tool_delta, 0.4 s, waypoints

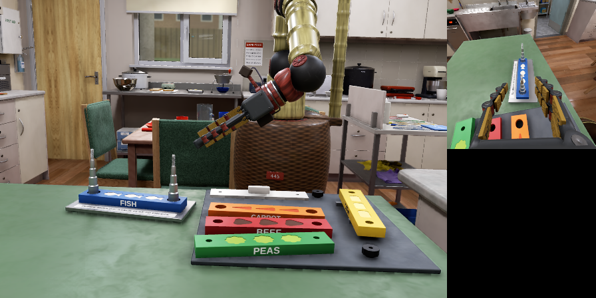R -38 170 946, -81 57 12, 15 1 99, 66. Base. Camera 363, 1 20 98, 100 -3 0

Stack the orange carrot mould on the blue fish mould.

R388497402506500496500 B500500500
